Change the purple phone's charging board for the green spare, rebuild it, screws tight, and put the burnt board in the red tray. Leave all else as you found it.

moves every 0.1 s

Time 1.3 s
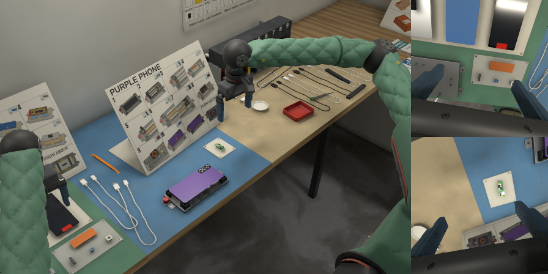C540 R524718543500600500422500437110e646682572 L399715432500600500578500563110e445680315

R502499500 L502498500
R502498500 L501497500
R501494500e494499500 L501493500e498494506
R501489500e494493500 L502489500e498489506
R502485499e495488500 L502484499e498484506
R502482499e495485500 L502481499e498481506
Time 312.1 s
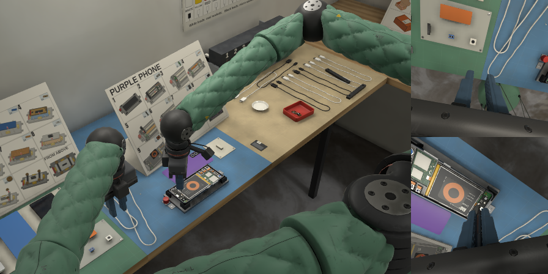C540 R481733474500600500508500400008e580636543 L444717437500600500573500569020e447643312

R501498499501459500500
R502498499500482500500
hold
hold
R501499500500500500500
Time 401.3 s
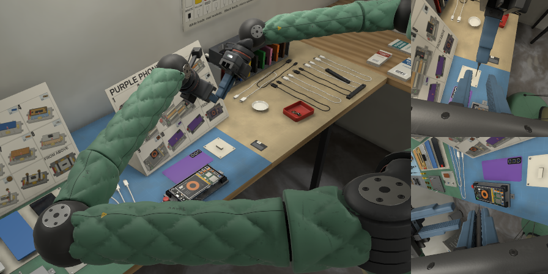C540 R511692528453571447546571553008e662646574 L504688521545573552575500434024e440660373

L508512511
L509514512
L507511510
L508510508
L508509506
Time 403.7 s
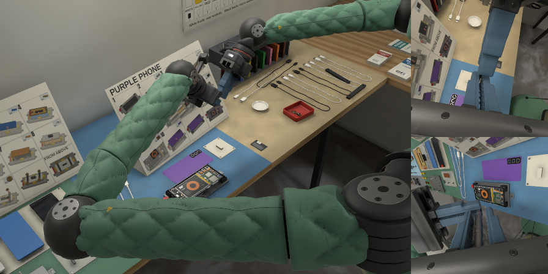C540 R512691529453571447546571553021e663646574 L509696527545573552575500434004e441664380

R518473518
R522468522
R521468523e515489501
R518472520
R512480513
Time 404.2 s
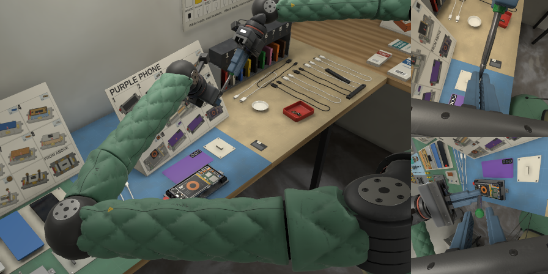C540 R521677540453570447546571553021e673640574 L509696527545573552575500434004e441665380

R506489506
hold
hold
L501499499
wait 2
R500498498
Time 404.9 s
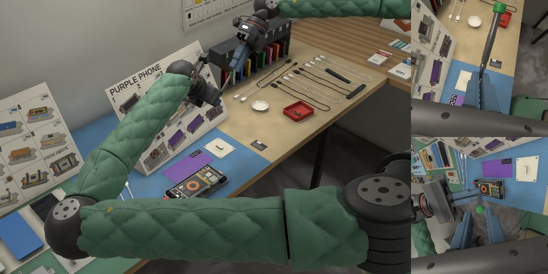C540 R522675541453571447546571553021e675639574 L509696527545573552575500434004e441665381

hold
hold
hold
B500499496
B499497485
B498495469
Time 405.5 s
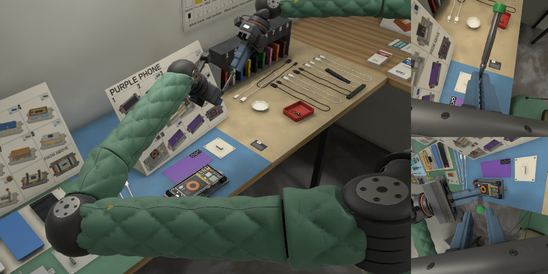C540 R523675542453571447547571553021e678639574 L510696528546573551575500433004e442665384

B497492454
B497490442
B496488433
B495487428
B495487427
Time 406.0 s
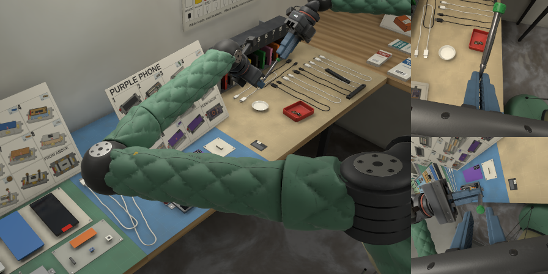C540 R565676564442571459557571542021e722639561 L550696553556573540558500419004e451665426

B496488431
B497490442
B497491452
R497499498500500499500 B498494468
B499497484
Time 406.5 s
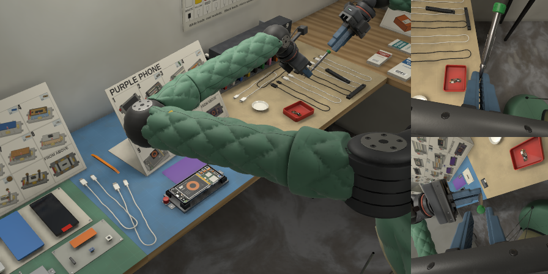C540 R605675574436570470564571530021e757639543 L588696567562573529542500409004e466665460

hold
hold
R500499499
hold
hold
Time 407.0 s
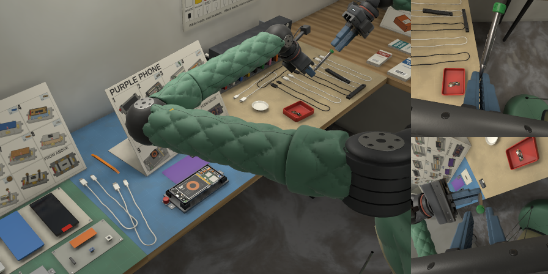C540 R606675574436571471565570529021e759639542 L589696568562573528541500409004e467665462

hold
hold
hold
R514494499 L497492499496497499500
R531488500 L495487500490494497500
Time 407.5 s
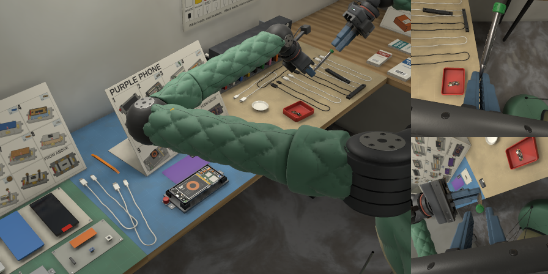C540 R608675574436571471565570530021e761639541 L589695568562573528543498410004e467664462

R545482501 L502490504482490495500
R552480501 L510497509475485493500
R553481501 L515501513472483494500e522500531
R553482501 L514502515471482496500e523494533
R551481501 L514502515472482498500
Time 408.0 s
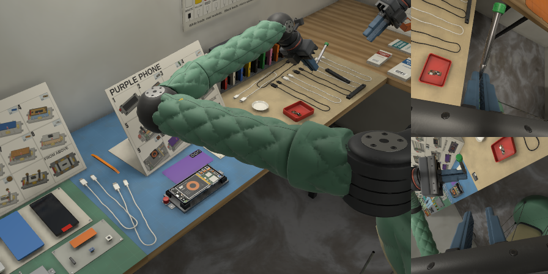C540 R633666575436571471564571530021e779637529 L593693573564576512561459432004e473662472

R551480501e527497478 L514502514471481499500
R541483500e518495484 L513501513472481502500
R531486499 L512502513473480505500
R516493499 L512502514474479506500e530486533
L512501515474479507500
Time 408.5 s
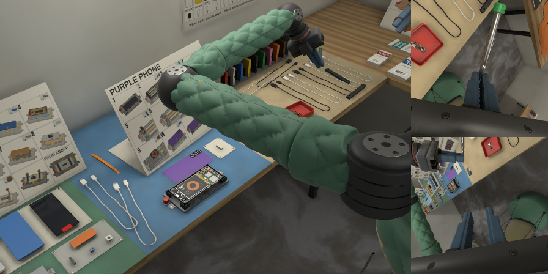C540 R653659576436571471564571529021e791635519 L600695581559580495579441485004e485655487

L511502515476478510500
L511504515478477512500
L512502515480476514500
L512502514481476514500e538479530
L512501514483474515500
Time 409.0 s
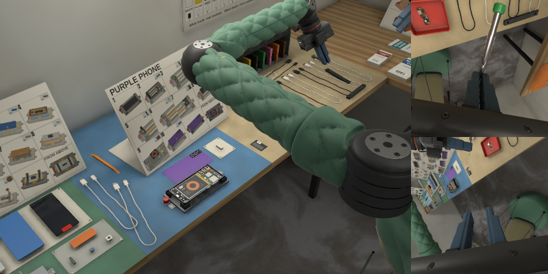C540 R653659576436571471564571529021e791635519 L607698589546587482584464540004e501644500

L511501515485473516500
L511502516487473517500
L511502517489472517500
L511502517492471517500e541484522
R499498498e495503505 L511502517494471517500e542482520
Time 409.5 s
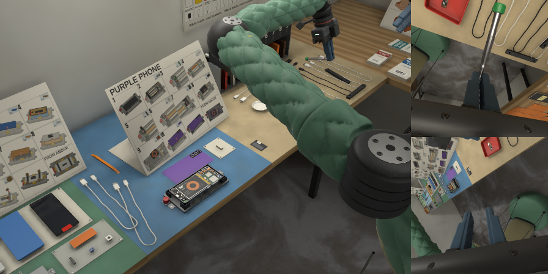C540 R653659576436571471564571529021e791635519 L613700598528594480558500582004e517634510

L511501516496470516500e541484518
L511503517498469515500e541490517
L511500518500469514500e540489515
L511501518501469514500e542490514
L511502517503468512500e539495513
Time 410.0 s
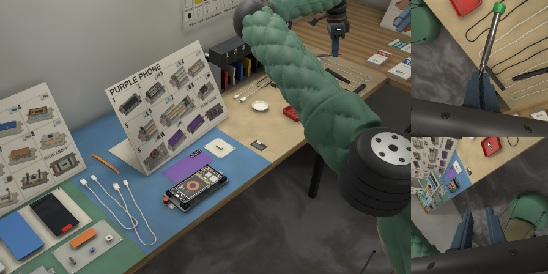C540 R653659576436571471564571529021e791635519 L619702608511598487505513599004e534623517

L512502518506467510500e537496512
L510511517507467509500e534502510
L508522514507470508500e534509511
L506534509505481505500e529521511
L504541505503492502500e523530510
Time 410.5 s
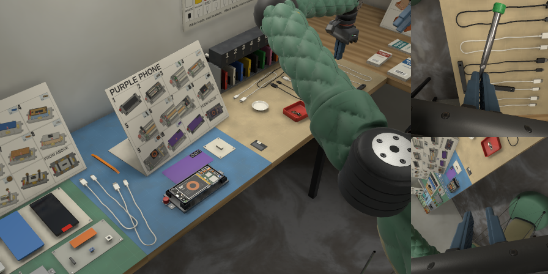C540 R653659576436571471564571530021e790635519 L625711616500600500454500589004e547622520

L500545501e517535508
L500546499e516538507
L500547498e516540506
L499543499e518537506
Re496504504 L499541498e518537505
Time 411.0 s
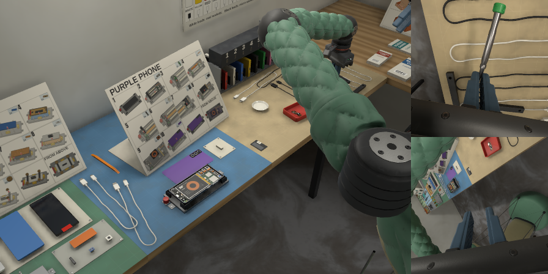C540 R653659576436571471564571529021e790635519 L625735617500600500453500588004e550636522

L499537498e517535504
L500526498e516528503
L500514498
L499506499
L499506498
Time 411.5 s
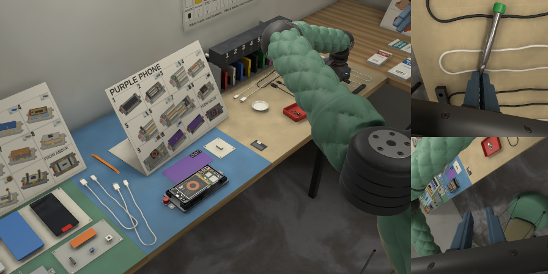C540 R653659576436571471564571529021e791635519 L625748617500600500453500588004e553644523

L499503499
hold
hold
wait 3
L499497498
hold
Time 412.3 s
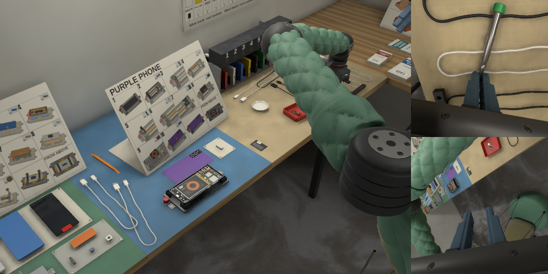C540 R653659576436571471564571529021e791635519 L625749617500600500453500588004e553644523

hold
hold
L499499499
L499500499
hold
hold
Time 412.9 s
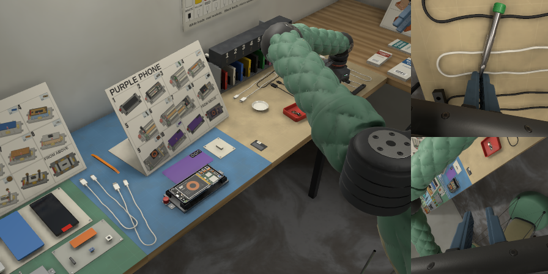C540 R653659576436571471564571529021e791635519 L625749617500600500453500588004e553645523

hold
L499499498
L499500498
hold
hold
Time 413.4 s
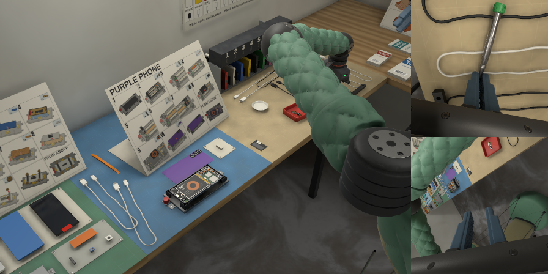C540 R653659576436571471564571529021e790635519 L625749617500600500453500588004e553645523

L499498498
hold
hold
hold
L500498499500500500514
hold
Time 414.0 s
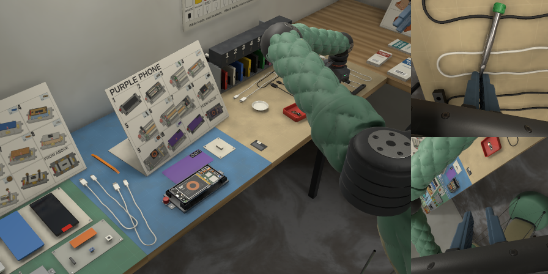C540 R653659576436571471564571529021e790635519 L625749617500600500453500588014e553645523

hold
L499498498
hold
hold
L500495499
L500487499
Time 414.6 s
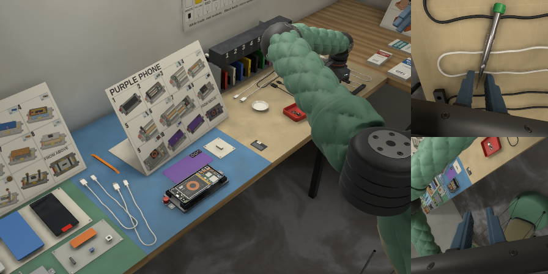C540 R653659576436571471564571529021e791635519 L625748617500600500453500588018e553645523

L501476499
L500465499
L500455498
L498448497e503476500
L496443495500501499526e497472497
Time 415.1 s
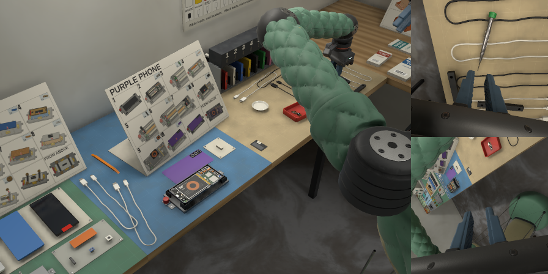C540 R653659576436571471564571529021e791635519 L625728617500600500453500588018e549634522

L491444489501502499500e489471495
R498502497501498500540 L485454481504505497500
R494509495505492498500 L480461476509510494500
R490518492508485496500 L475471471512515491500
R486525490511480495500 L472478466513517489500
